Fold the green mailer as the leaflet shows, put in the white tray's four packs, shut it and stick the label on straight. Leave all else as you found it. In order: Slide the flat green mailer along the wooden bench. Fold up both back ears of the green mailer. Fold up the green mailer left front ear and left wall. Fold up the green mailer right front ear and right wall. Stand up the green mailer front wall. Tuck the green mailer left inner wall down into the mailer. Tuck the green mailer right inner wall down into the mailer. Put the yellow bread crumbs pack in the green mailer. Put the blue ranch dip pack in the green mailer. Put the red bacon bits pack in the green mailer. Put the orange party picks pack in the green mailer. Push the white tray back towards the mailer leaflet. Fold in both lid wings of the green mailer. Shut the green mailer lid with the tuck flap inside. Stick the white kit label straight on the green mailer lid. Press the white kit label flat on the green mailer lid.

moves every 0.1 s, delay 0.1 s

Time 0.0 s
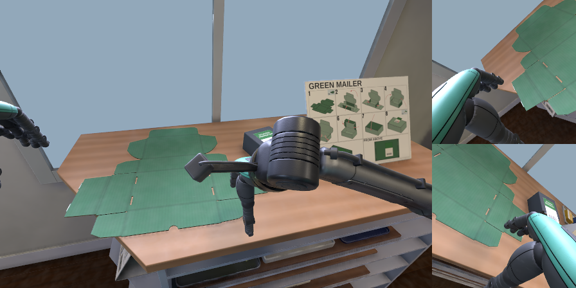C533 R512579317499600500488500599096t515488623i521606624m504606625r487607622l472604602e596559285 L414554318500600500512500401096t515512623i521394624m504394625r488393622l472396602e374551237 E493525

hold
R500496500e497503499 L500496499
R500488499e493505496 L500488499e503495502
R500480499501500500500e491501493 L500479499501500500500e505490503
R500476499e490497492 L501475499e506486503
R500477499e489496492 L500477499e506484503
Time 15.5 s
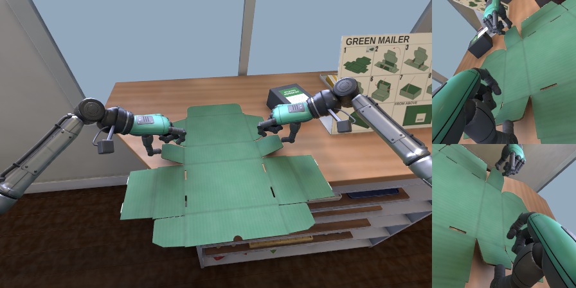C547 R539606356474597505404474514029t516517607i516577607m506543574r490540566l479539560e596571273 L465607347525596510410527465028t516483607i516423607m506457574r490460566l479461560e397580262 E500542

R485486497502499519500t501502499 L514485501507500482500
R484488497502500518500 L514487501506500483500
R483491498502500515500t501499500 L516489502505500486500t500501500
R482494498502500511500t501498500 L517492502504500489500t500502500
R480497497501501508500 L519496502503499492500t500503501
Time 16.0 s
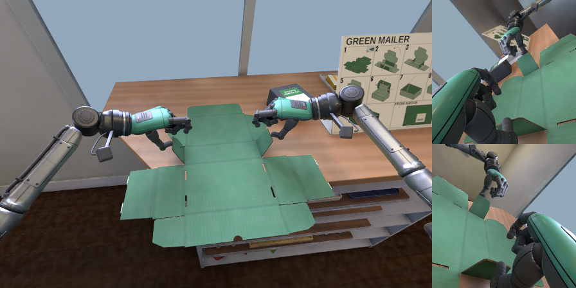C547 R530598355445583509418445512026t517519606i516577607m506543574r490540566l479539560e593578270 L475599348552583521423556469026t516481606i516423607m506457574r490460566l479461560e402587257 E500542

R479501497501502507500t500497500 L520500503503498494500
R478506498501505506500t500497501 L521505503503494494500t500503501
R479509499501510506500t500497501e499513486 L521509504502490495500
R481510500501515503500t500498500 L519511505500485498500t500502500
R484513500500518499500 L516513505499482501500
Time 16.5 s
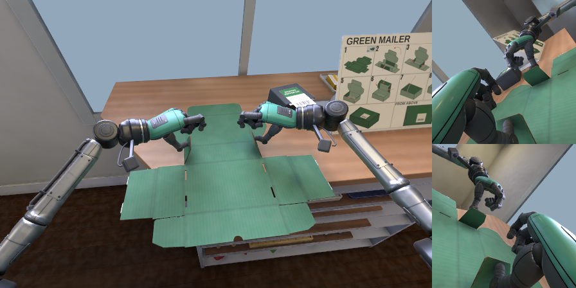C547 R519600354439578516425437520029t517516607i516577607m506543574r490540566l479539560e591583266 L485601350556578530432563463029t516484607i516423607m506457574r490460566l479461560e407591255 E500542

R485515501498518495500t499499500 L514514504497482504500
R487516502497517493500 L512516505496482506500
R490517503497517493500 L509517506495482506500
R493518502497516493500 L505518506495483506500
R496511501498510496500 L502511503496489504500t499500500
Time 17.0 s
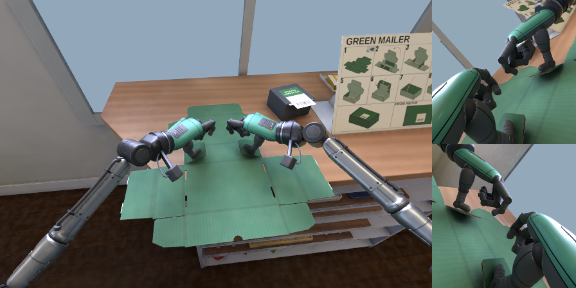C547 R513610356458585531430448549030t516516607i516577607m506543574r490540566l479539560e595584259 L491610353536585540444553437029t516484607i516423607m506457574r490460566l479461560e416598250 E500542

R499503500499504499500 L500504501
Rt501500499 L499501500500499501500
hold
Rt501500499 Lt501499499
hold
R500496500t502500500 L499497500
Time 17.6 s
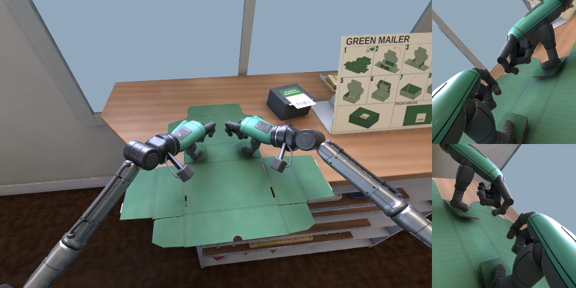C547 R512611356459586531431449552029t515516607i516577607m506543574r490540566l479539560e595584259 L491612354532586540446551434029t516483607i516423607m506457574r490460566l479461560e418599249 E500542

R502479499500496500500 L497479498500504500500
R507462498499492499500 L494461495499509501500
R517459493498490497500 L485459489498510502500t500501500
R527467488497490496500t499500500 L476466482497510503500
R534472484497491495500 L470472476496509505500
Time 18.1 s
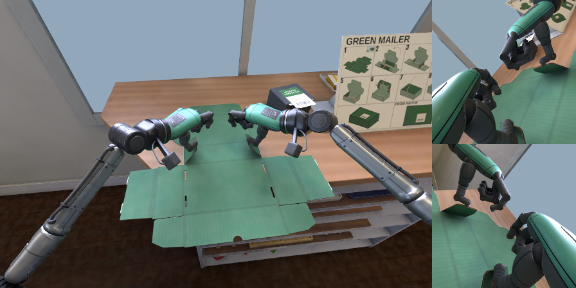C547 R516598354459587526426451545029t517516607i516577607m506543574r490540566l479539560e599579261 L488599351535587535439550438028t516483606i516423607m506457574r490460566l479461560e411594254 E500542

R536478483497492495500 L470477475496508505500
R523487489498495497500 L481486483497505503500
R508496497 L493496494498502501500
hold
hold
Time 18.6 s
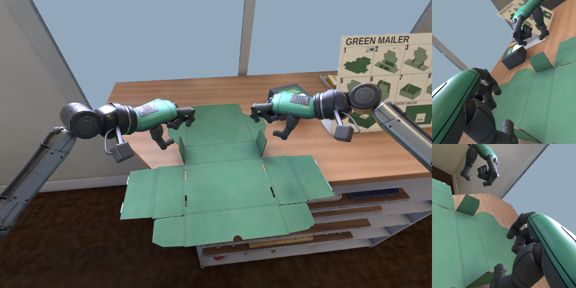C547 R530589348462591519418457538029t516516607i516577607m506543574r490540566l479539560e607572259 L476589342533590527429543443028t516483607i516423607m506457574r490460566l479461560e398587253 E500542

hold
L500499499
hold
L500499499
hold
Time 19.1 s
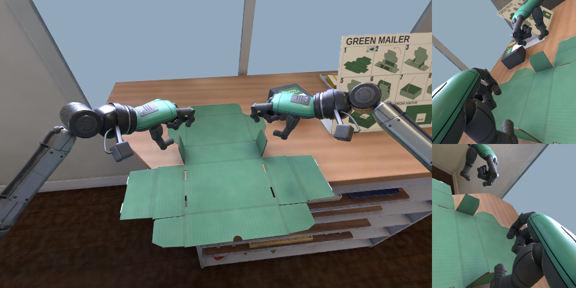C547 R529589348462591519418458538029t516516607i516577607m506543574r490540566l479539560e606572259 L476589342533591527429542443028t516483607i516423607m506457574r490460566l479461560e398587252 E500542

hold
hold
B496494505
B490485513
L502498498 B483476520
B479470524
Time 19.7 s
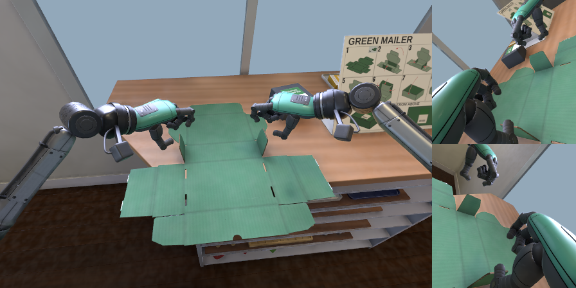C547 R530589348462591518418458539029t516516607i516577607m506543574r490540566l479539560e609572258 L477590341533591526430542443028t516483607i516423607m506457574r490460566l479461560e401586249 E500542

B477468526
B479470525
B484477520
B491486512
hold
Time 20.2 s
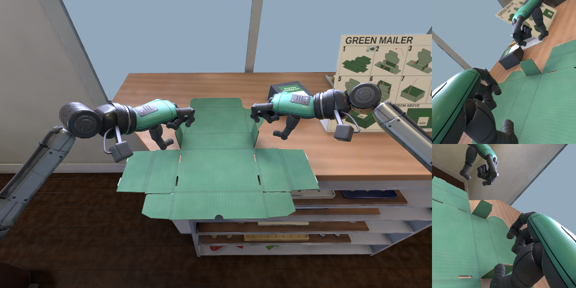C547 R529589348462590519418457538029t516516607i516577607m506543574r490540566l479539560e606572260 L476589342532591527429542443028t516483607i516423607m506457574r490460566l479461560e398587253 E500542

R497501502
hold
hold
hold
hold
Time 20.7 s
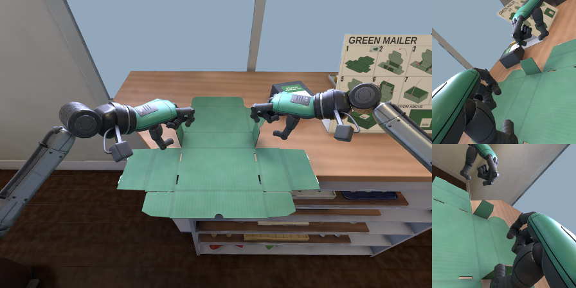C547 R530589348462591518418458538029t516516607i516577607m506543574r490540566l479539560e607572259 L476589341533591527429542443028t516483607i516423607m506457574r490460566l479461560e399586252 E500542

hold
hold
R493504500497505501500 L492502495496495495500
R487507498494510502500 L485503490491490491500
R485508497493512502500 L483504487489489489500
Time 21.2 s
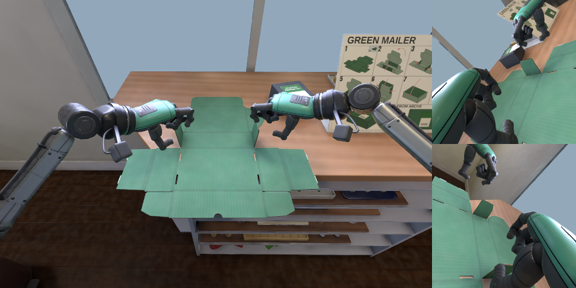C547 R529590348462591518419458542029t516516607i516577607m506543574r490540566l479539560e606572259 L475589341535590526432543440028t516483607i516423607m506457574r490460566l479461560e398587250 E500542

R485508498492513502500 L483504487490489489500
R485509498492513502500 L483505488490488489500
R486509498493512502500 L483505488489488489500
R486509497493512502500 L483505488489489489500
R485510497492512502500 L483505487490489489500
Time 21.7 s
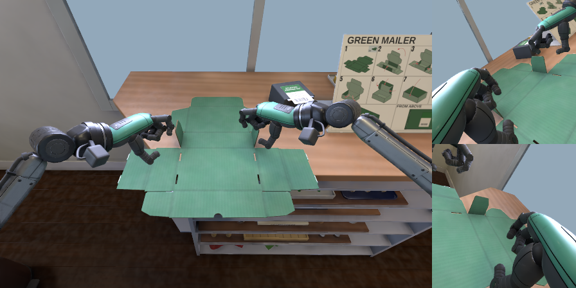C547 R520595347462592513435464567029t516516607i516577607m506543574r490540566l479539560e605574259 L465592333550585516460540418028t516483607i516423607m506457574r490460566l479461560e394588233 E500542

R485510497492512502500 L484505487490489489500
R485510497492512502500 L484505488489489489500
R485509498493513502500 L483504488489489489500
R486510498493513502500 L483505487490489490500
R486511497492512502500 L484505487490489490500
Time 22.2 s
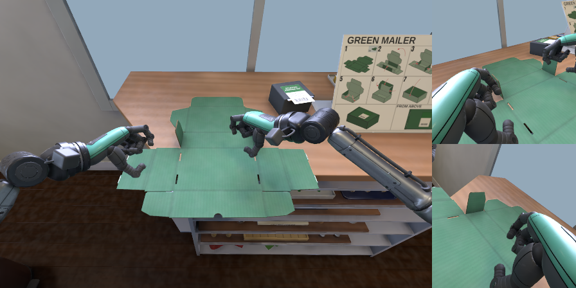C547 R512601345461592508454473585029t516516607i516577607m506543574r490540566l479539560e599581260 L457594326564575512486528405028t516483607i516423607m506457574r490460566l479461560e396589219 E500542

R486511497492512502500 L484505487490489489500
R487511498492512502500 L484506487489489489500
R487511498493512502500 L484506486490489489500
R488512498493512502500 L485510483494492486500
R490512498492512502500 L486515479499495483500
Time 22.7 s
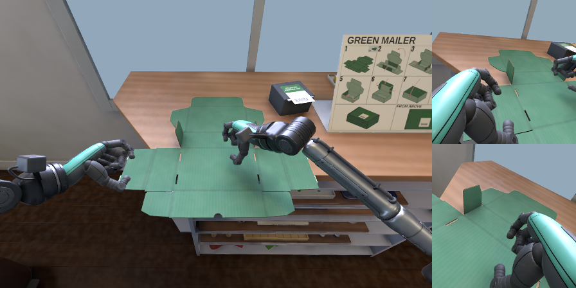C547 R504607344458591504476485596029t516516607i516577607m506543574r490540566l479539560e590588260 L448597319577563514510510401028t516483607i516423607m506457574r490460566l479461560e402590204 E500542

R492513498492512502500 L490521477502496482500
R493513499493512502500 L496526476502496482500
R496514499493511501500 L501531477502496482500
R499514500494509501500 L504533480502496481500
R500512500 L507533485502497481500e531506492
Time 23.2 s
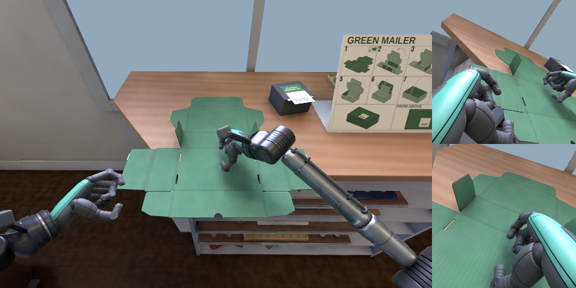C547 R501614343455589500496498600029t516516607i516577607m506543574r490540566l479539560e583592259 L445608308591536522521507402028t516483607i516423607m506457574r490460566l479461560e417591190 E500542

R500510500 L508532490502497482500e518505499
R500510500 L508532498501497482500e509507507
R499510500 L508530504501497482500e506510514
R499511500 L505518505501498489500e503508511
L502506504
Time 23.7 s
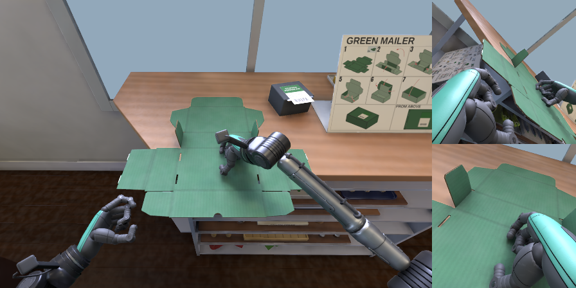C547 R500618344454589500500499600028t517517606i516577607m506543574r490540566l479539560e582593259 L450626305596500529529500404028t516483607i516423607m506457574r490460566l479461560e428596193 E500542

hold
L499500502
Rt498499501
Le486496499
L500499502e474492499
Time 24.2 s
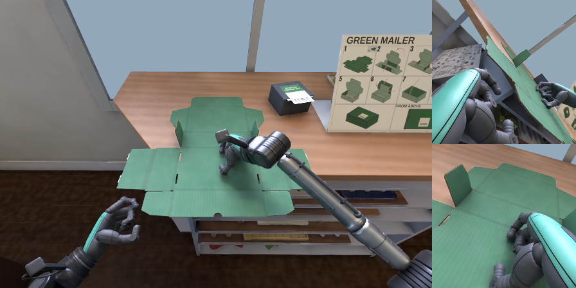C547 R500617344454589500500500600028t517517607i516577607m506543574r490540566l479539560e582593259 L450626305596500529529500404028t516483607i516423607m506457574r490460566l479461560e425595193 E500542

Le471490500
Rt497499500 Le472490502
Ri500500501 Le474490503
Le484494503
L500500502500500499500
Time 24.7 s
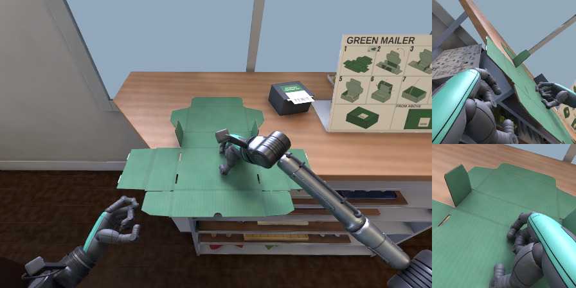C547 R500617344454589500500500600029t517517607i516577607m506543574r490540566l479539560e582593259 L450626305596500529529500404028t516483607i516423607m506457574r490460566l479461560e412590193 E500542

Rt497499501
hold
Ri499501501
hold
Rt496499500 Le493496501
Le487494503
